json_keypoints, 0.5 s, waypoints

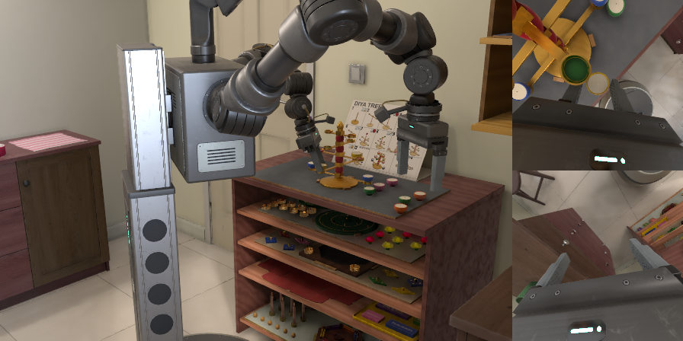R 382 -495 271, 0 0 -100, 0 100 0, 110. L 475 196 94, 31 -21 -93, -55 -84 0, 48. Base. Camera -263 -1435 619, 29 91 -29, 95 -30 -2
{"right": {"points": [381.7, -494.8, 390.6, 381.7, -559.7, 270.6, 381.7, -429.7, 270.7]}, "left": {"points": [437.3, 220.6, 205.2, 456.2, 167.6, 93.9, 493.0, 224.2, 93.7]}, "base": [0.0, 0.0, 0.000]}

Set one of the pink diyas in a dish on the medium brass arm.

{"right": {"points": [381.6, -494.8, 390.8, 381.6, -559.7, 270.8, 381.6, -429.7, 270.8]}, "left": {"points": [425.5, 203.9, 248.9, 441.8, 152.7, 136.4, 478.6, 209.4, 136.3]}, "base": [0.1, 0.0, 0.000]}
